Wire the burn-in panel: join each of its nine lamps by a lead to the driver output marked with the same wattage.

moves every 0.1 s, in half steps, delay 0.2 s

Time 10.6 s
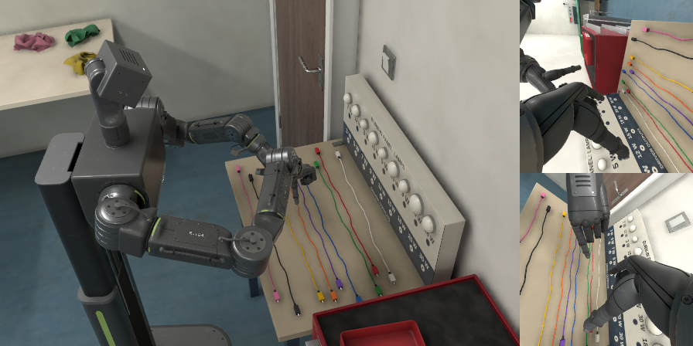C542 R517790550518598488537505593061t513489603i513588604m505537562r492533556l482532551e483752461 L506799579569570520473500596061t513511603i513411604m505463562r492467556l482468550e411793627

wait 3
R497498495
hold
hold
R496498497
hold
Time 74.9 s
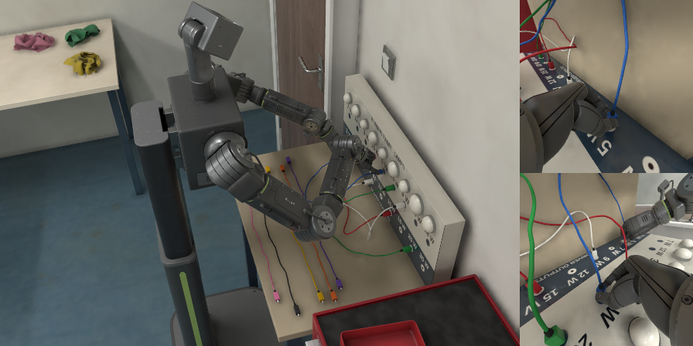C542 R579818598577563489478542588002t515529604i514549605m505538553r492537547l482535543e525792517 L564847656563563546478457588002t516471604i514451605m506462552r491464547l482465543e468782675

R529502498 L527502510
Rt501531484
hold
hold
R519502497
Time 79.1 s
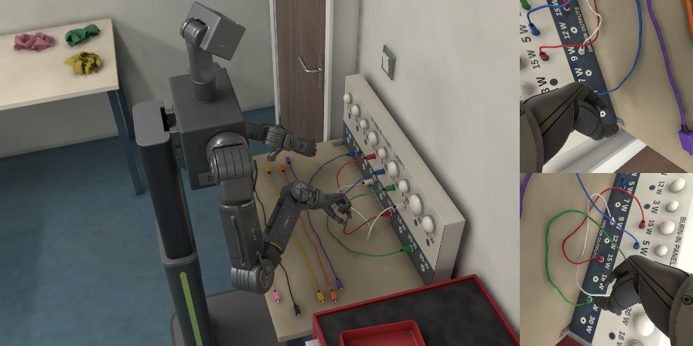C542 R551828552563563454555506583011t512522604i512556605m506536563r492533555l482532550e479806487 L526840654519562576409483537012t513478605i513443606m505464562r492466555l482467550e429797659

R475540407515544496500 L456508510494458489500
R476542412516544498500 L462512509494456489500
R478544418516544498500 L467518507494456489500
R482548431514542498500 L473524508494456487500e490524432
R486552445514540500500 L475532506495458489500e493526422
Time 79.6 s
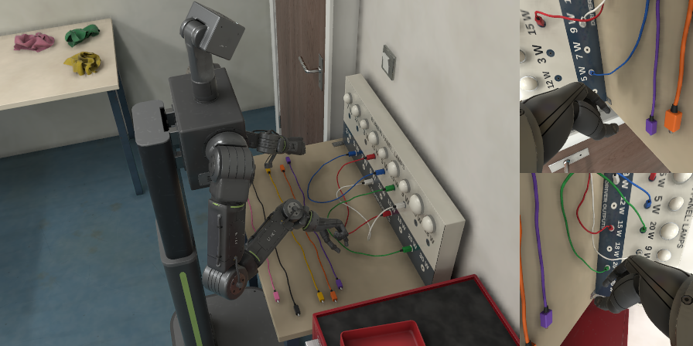C542 R545837533547568443579496561011t512522604i512556605m506536563r492533555l482532550e462804483 L515842657500565576401492507012t513478605i513443606m505464562r492466555l482467550e422801649

R491550464510532499500 L483532506495464491500e500524429
R495544481508524501500 L490528503497472493500
R497528492504514501500 L496518501
hold
hold
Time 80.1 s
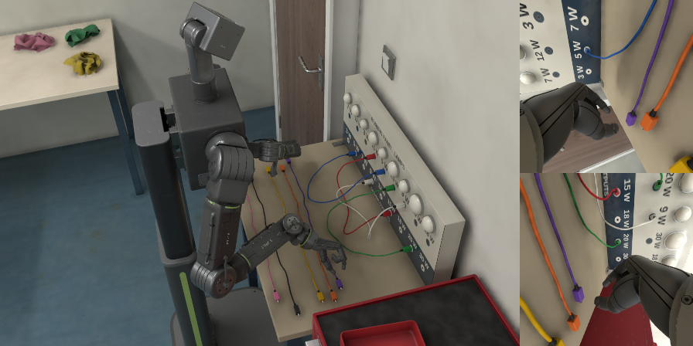C542 R542847521532573440592491538011t512522604i512556605m506536563r492533555l482532550e455804485 L510848658484569571402500478012t513478605i513443606m505464562r492466555l482467550e421805635

R500500500
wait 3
R500500502
L500500502
hold
hold
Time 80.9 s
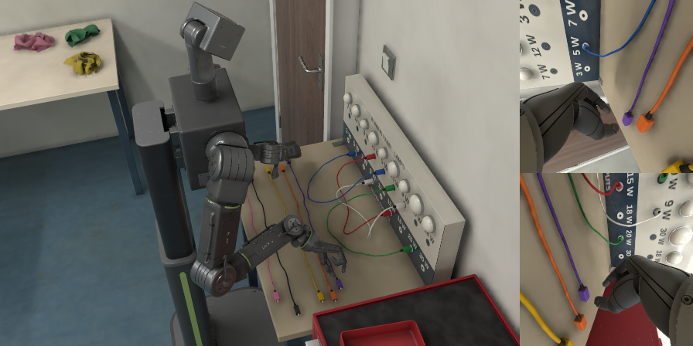C542 R542849521530574439593491535011t512522604i512556605m506536563r492533555l482532550e455804487 L510849658483569570403500476012t513478605i513443606m505464562r492466555l482467550e421806633

R500498500
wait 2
R500506498496506501500t500502500 L499508506t500497499i500503499
R503512496493510505500t501506499i501495499m500500499r500500499l501501499 L497518510498500500500t501492498i501508498m500500498r500500499l501500499
R503520494489516508500t500501500i501500500m500501500r500501500l501500500e506518545 L496526514t500498500i500503500m500500499r500500501l501500500
R503524494486518510500t500505499i501496499m500500499l500500499e499518561 L496528514498502500500t500495499i500505499m500500499r500500499l500500499
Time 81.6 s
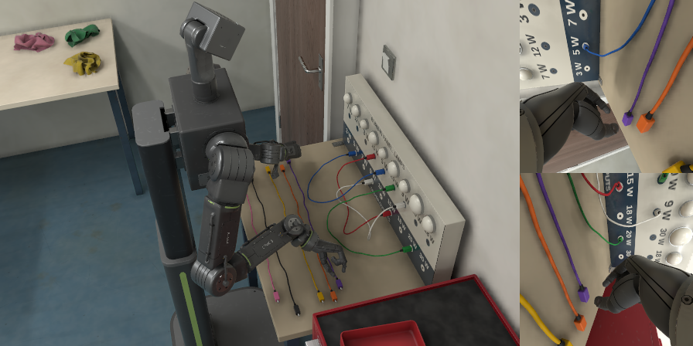C542 R542849521530573439593491535011t513523604i512556605m506536563r492533555l482532550e455805487 L510849659483569570403500476011t513477604i513444605m505464562r492466555l482467550e421806634

R501528496489516508500t500498501i500501501m499500500r500500501l500500501 L497528510t499503501i499497501m500500501r500500501l500500501
R501530496493510505500t500502499i500499500l500500499 L497526504
R500530498t500497501i499502501m500500501l500500501 L500524500
R500528498t500498500l501500500 L500522498
R500518498l500500501
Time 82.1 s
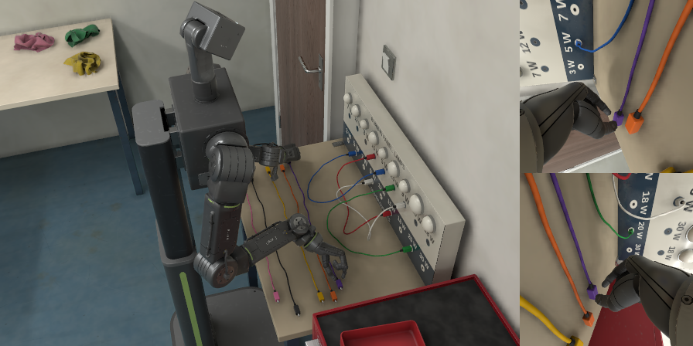C542 R543854520518570431597499524006t513526604i513554605m505536562r492534556l482533550e456808497 L509855661483570570403500476007t513474604i513447605m505464562r492466555l482467550e421806635

R500510500
hold
Rt500502500i500496500 L500500500t500497500i500503500
Rt500505500i501494500l500500499 Lt500495500i500505500
Ri501494500 Lt500495500i501506500
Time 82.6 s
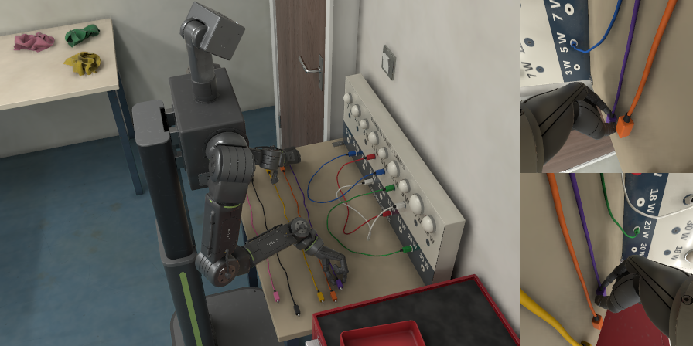C542 R543858520518570430597499524009t513524604i513555606m505536563r492534556l482533551e457808498 L509858661483570570403500476008t512476604i513446605m505464562r492466556l482467550e422806634

Rt500504500i501494500 Lt500497500i501506500
Rt500503499i500495498m500500499 Lt501495498i501505498l500500499
Rt501508497i501491496m500500498r500500498l500500499 Lt501490497i501510496m500500498r500500498l500500498
Rt501513495i502487494m500500497l501500498 Lt501486495i502513494m500500497
Rt501514495m500500497r500500497 Lr500500497l501500498
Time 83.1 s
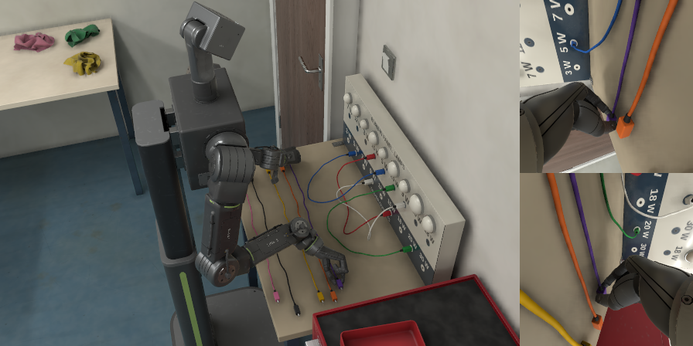C542 R543858520518570430597499524004t513527605i513550606m505536563r492534556l482533550e457808498 L509858661483570570403500477004t512473605i513450606m505464562r492466556l482467550e422806634

R500496500i502488496m500500497l501501498 L498496498t501485495m500500497l501499498
R499486504m500500497r500500498l501500498 L501486494r500500498
R499474510500498500500r500500498l500500498 L501474490500502500500t502486496i502513496m500500497r500500498l500500498
R496468514498490502500t502512496m500500497r500500498l500500498 L504468486502510502500
R497466518493480503500 L504466484503518505500m500500497r500500498l500500498
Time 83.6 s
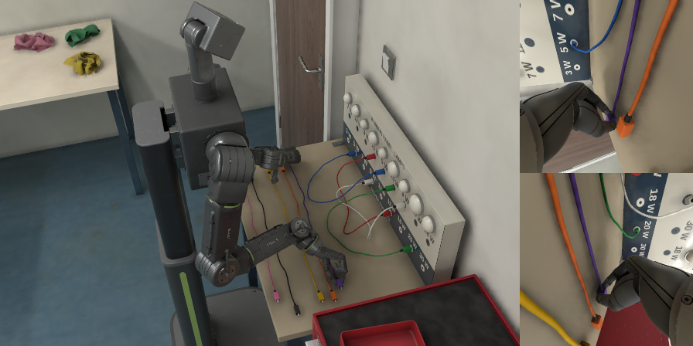C542 R543858520518570430597499524003t512528604i513550605m506537558r492534552l483533547e457808498 L509858661483570570403500477002t512472604i513450605m505463558r492466552l483466547e422806634

R497466518491472505500i502487495m500500498r500500498l500500498 L507466483505528507500
R497468520491468505500m500500498r500500498 L507466481507532509500m500500498r500500498l500499498
R498472516493472505500 L507472483505530509500
R498478514493476503500 L504478486503522507500i503514494m500499498r500499498
R499486508m500501499r499501499l500501499 L503486492501514504500
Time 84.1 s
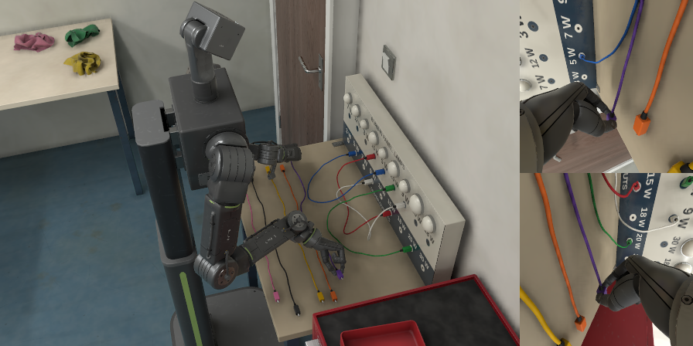C542 R543851524526567431593503537003t513528604i513549605m506537555r492534549l482533544e456807494 L511851658491568573401497490002t512471604i513450606m505463555r492466549l482466544e420804638

hold
R500498500
hold
Rr500501499l500501500
R500496500t502515495i503485494 Lt503483494i501516494r500499499l500499499
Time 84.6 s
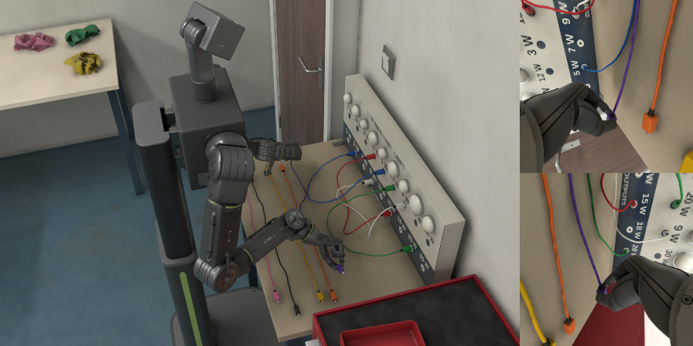C542 R543848526532566432588505547003t513528604i513549605m506538553r491534548l482534543e457806491 L512848656496566575400494501003t512472605i515450605m505462553r492465548l482466543e419803641

R498482502500496502500t503523490i505477489r500501500 L504494503502504500500t504476489i503523489
R497462504500490502500t503525489i505476488r500501500e491496495 L508490503502510502500t504474488i504525488
R495436507500482502500i505476488e481494491 L515482508503516505500
R494424511498476502500r500501499 L521476509503522505500i505526487
R493456519498470502500 L526470514505528507500
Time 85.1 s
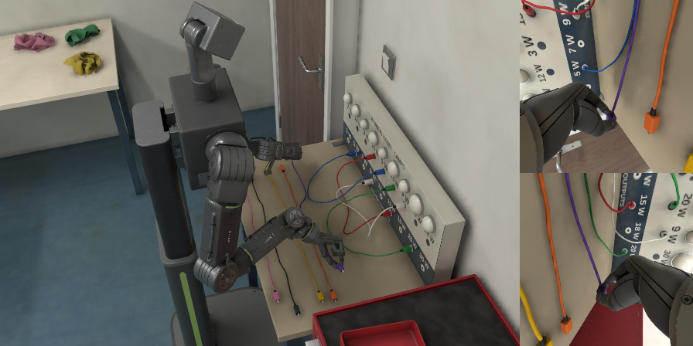C542 R543845526533566432587506549002t513529604i513549605m506538553r491535548l482535543e456806491 L513847656498566575400493503002t513471604i513450605m505462553r492464547l482465543e419802642

R493500531498466502500 L528466514505532507500
R493526562498462502500 L530464514505532509500
R491524594497462504500 L532464515505532509500
R491506618497464504500 L532464517505532509500
R491492630497466504500 L530464516505534509500
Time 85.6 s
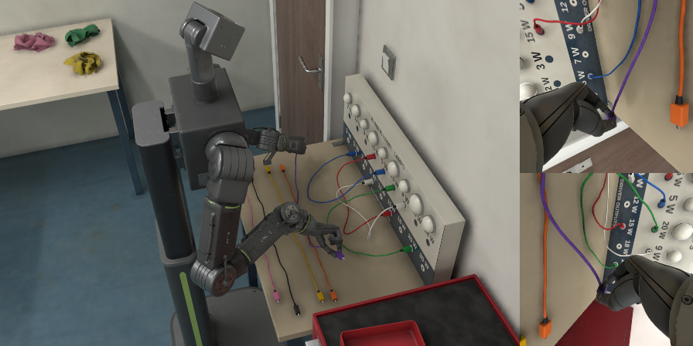C542 R542839532546565440575508566002t513529604i513549605m506538553r492536547l482535543e456805487 L518841659510563577403488522002t513470604i514450605m505462553r492464547l482465543e422799653

R491484632500468502500 L530464516505534509500
R491480634500468502500e545522563 L530464516505534509500
R491480632499468504500e551518564 L530464516507532509500
R491480630499468504500e553516568 L530464514507532507500
R491480630499468504500 L530464514505532507500
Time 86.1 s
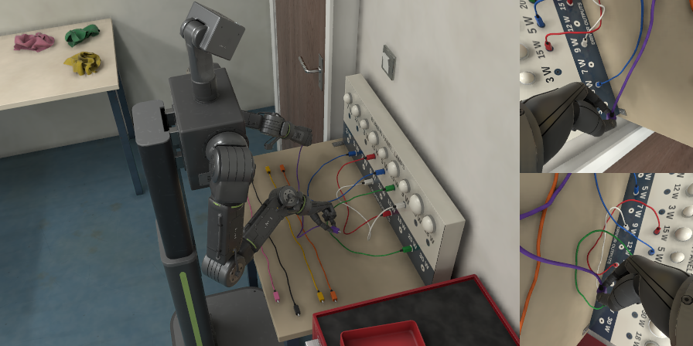C542 R540838559558565452556511582002t513529604i513549605m506538553r492536547l482535543e462810499 L526833663524562575413480544002t513470604i514450605m505462553r492464547l482465543e427791667

R491480630500468502500 L532464515505532509500
R491480632500468502500 L532462517505534509500
R491480630500468502500 L532464515505534509500
R491478630499468504500e559492579 L530464514505534509500
R493478630499468504500e589486571 L528466514505532509500
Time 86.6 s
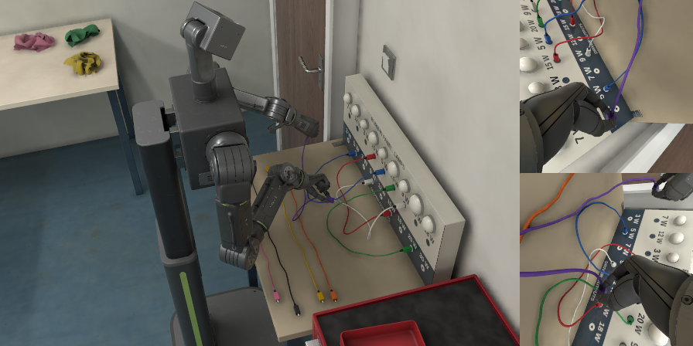C542 R539834588567566465535514593002t513529604i513549605m506538553r492536547l482535543e472812515 L533826666538561570427473563002t513470604i514450605m505462553r492464547l482465543e434780679

R495480631499468504500e614474567 L528468514505532509500
R502486626499466504500e626464565 L529472512505532509500
R524504615499464504500e633450556 L531476512505532509500
R549526596499462504500e637438544 L533480513505532507500
R577550568499462504500e636428526 L538488514505532507500
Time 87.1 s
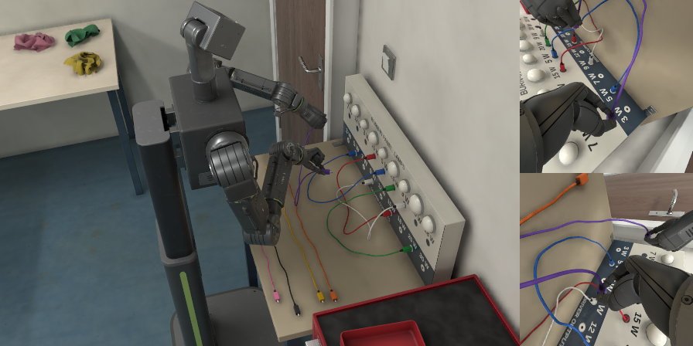C542 R537830617572567481512516598002t513529604i513549605m506538553r492536547l482535543e490808531 L540819670550561562446466577002t513470604i514450605m505462553r492464547l482465543e440768687

R595566540499464506500e625422516 L542494514505532507500
R602572521499468506500e609420518 L545502513505532509500
R599568514499474506500e587422531 L541506510505528507500
R585552510501480504500e555436536 L535506507503522505500
R568532508502488502500e529456537 L528504504502514502500
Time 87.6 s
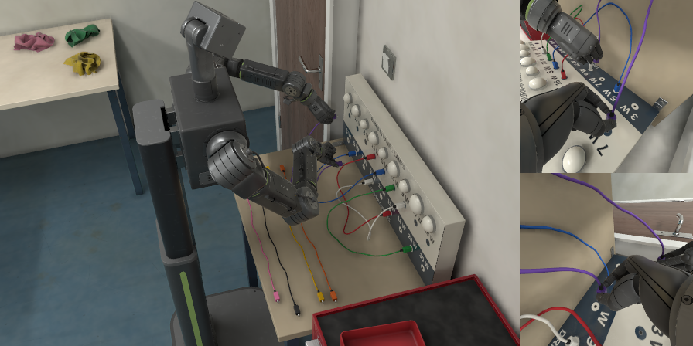C542 R552840633574568499485518597002t513529604i513549605m506538553r492536547l482535543e516794539 L549817673559562551468460586002t513470604i514450605m505462553r492464547l482465543e447765689

R540514504 L516500502
hold
L500496498502500500500
hold
hold
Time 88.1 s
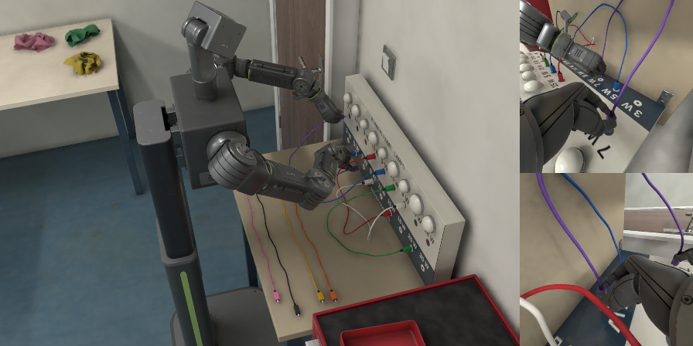C542 R565848636572569505476518595002t513529604i513549605m506538553r492536547l482535543e523785545 L555819674563563545478458588002t513470604i514450605m505462553r492464547l482465543e453767688

hold
hold
L497498495
R497496495
hold
hold
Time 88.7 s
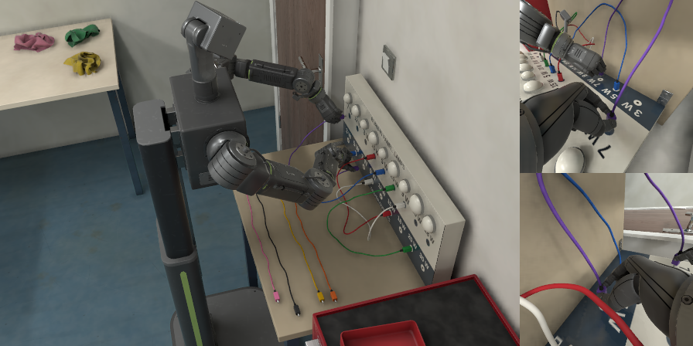C542 R565848636572569505476518596002t513529604i513549605m506538553r492536547l482535543e523785545 L555818674563563546478458588002t513470604i514450605m505462553r492464547l482465543e453767688

hold
hold
R506498499 L506498499
R512498498502498498500 L512498500
R516498498 L514498500
R512498500 L512498500
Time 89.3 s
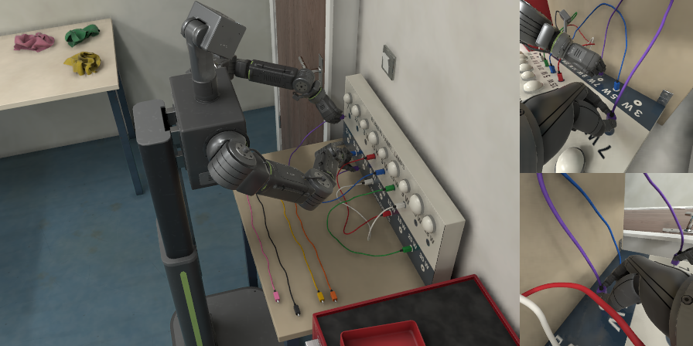C542 R565848636572569505476517596002t513529604i513549605m506538553r492536547l482535543e523785544 L555818674563563546478458588002t513470604i514450605m505462553r492464547l482465543e453767688

R510498501500500500500 L510498499
R508496501 L508498499
L506498499
hold
hold
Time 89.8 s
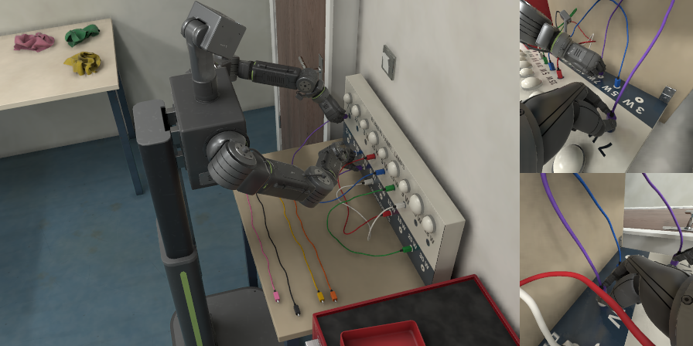C542 R568848637573569506476517595002t513529604i513549605m506538553r492536547l482535543e524784546 L558818675563563546478458588002t513470604i514450605m505462553r492464547l482465543e455768687

hold
R502498498t504527488i506473486 Lt505473487i506529485
R504498499t504528486i506471484 L502498498t505471485i506530483
R508498499t504529486 L506498501
R514498498 L510498503i507530483
